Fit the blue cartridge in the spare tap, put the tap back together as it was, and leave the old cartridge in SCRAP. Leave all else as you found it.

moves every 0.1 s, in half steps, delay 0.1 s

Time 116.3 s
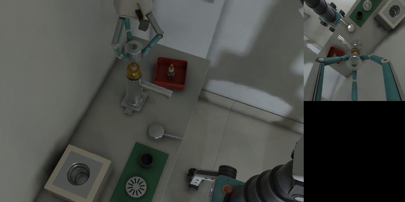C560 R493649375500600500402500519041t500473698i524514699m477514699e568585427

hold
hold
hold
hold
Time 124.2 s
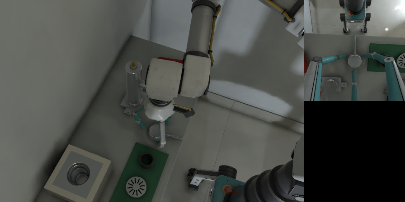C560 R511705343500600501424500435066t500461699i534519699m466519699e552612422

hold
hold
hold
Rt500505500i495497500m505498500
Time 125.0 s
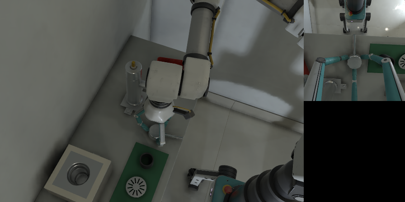C560 R511706343500600501424500435047t500470699i526515700m474515700e551613422

Rt500519495i476486492m523487492
Rt500526492i468482488m531482488
Rt500524492
Rt500522493m531482488
Ri469481488
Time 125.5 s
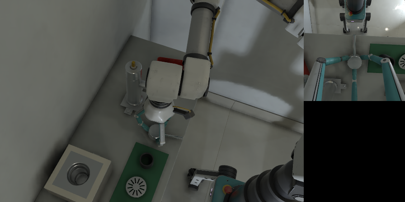C560 R511706343500600501424500435041t500474698i524514699m476514699e551613422

hold
hold
R500476498
R500452498
R500416502e517452508
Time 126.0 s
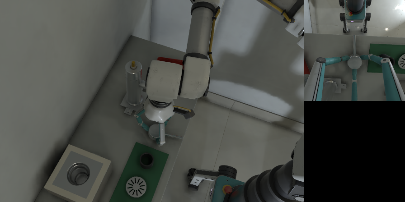C560 R511703343500600500424500435041t500474698i524514699m476514699e552611422

R497390505e522436510
R492370515500502500500
R487362521500504500500
R482362533500504500500
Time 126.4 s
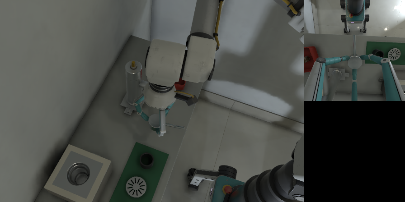C560 R510684345500600500424500435041t500474698i524514699m476514699e556601424

R475364541500504500500
R468370554500504500500i469482487m531483488e538450513
R464378563500504498500e534456511
R454390577500504498500e534464512
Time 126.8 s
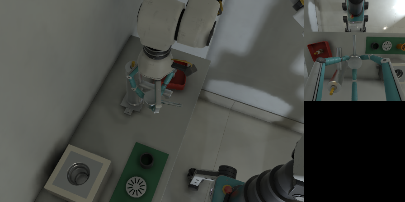C560 R504661356500600500422500437041t500474698i524514699m476514699e562592426

R450402587500504500500
R447426590
R452450585
R463480565502502500500
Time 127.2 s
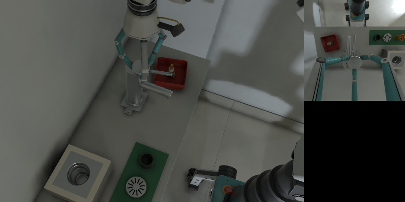C560 R496650369500600499421499438041t500474698i524514699m476514699e566589428

R476498539
R489508518
R495506505
hold
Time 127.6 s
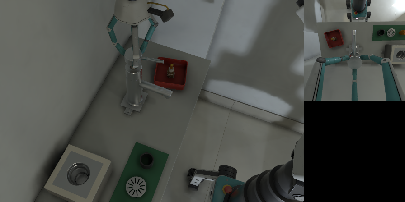C560 R493650374500600500421500439041t500474698i524514699m476514699e566590428

hold
Rt500521494i468483487m532483488
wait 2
R505504497503508505500
R507510498506514510500
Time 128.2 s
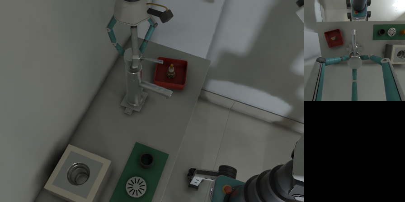C560 R493651374499600500420500440041t500474698i523515699m476514699e566590429

R507516498
R505520497502508507500
R502524499
R500524498e504510507
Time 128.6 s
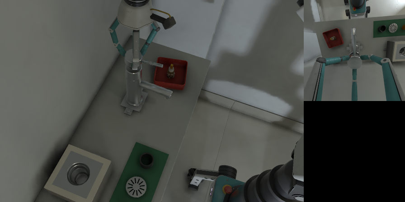C560 R493654375495600503417498444041t500474698i523515699m476514699e567592430

R501522496e506508508
R501518496
R501512496
hold
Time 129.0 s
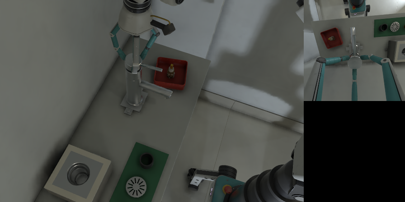C560 R493658375495600503417497444041t500474698i523515699m476514699e567592430

hold
R500506498t500525492i462480483m538481484
R500514498t500537486i449472473m551473473
R502522499t500539485i447471471m553472471
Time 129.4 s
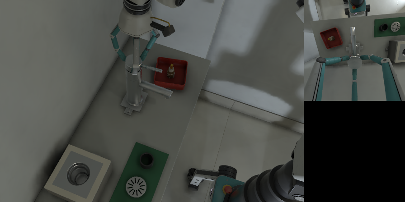C560 R493658375495600503417497444041t500475698i523514699m476514699e567593431

R500526498t500539484i446470470m555471470
R500526498m555471469
Rt500541483i447468470m554468470
Rt500543481i444466467m556467467
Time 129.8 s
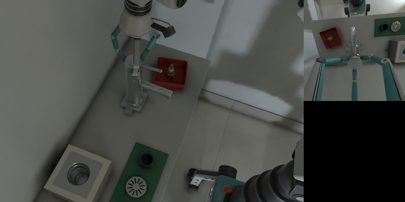C560 R493659375494600502417496445040t500475697i523515698m476514698e567593431

Rt500547479i441464463m560465463
Rt500548478i440464462m561465462
Rm562464461
R500516498t500549477i439464461
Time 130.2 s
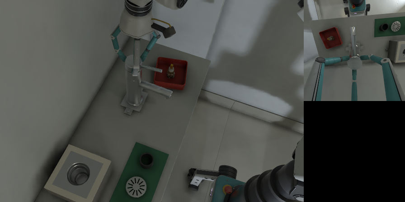C560 R493659374494600502417496444040t500475696i522514698m476513698e567594431

R500506498
R500498498
R500494498
R500492498
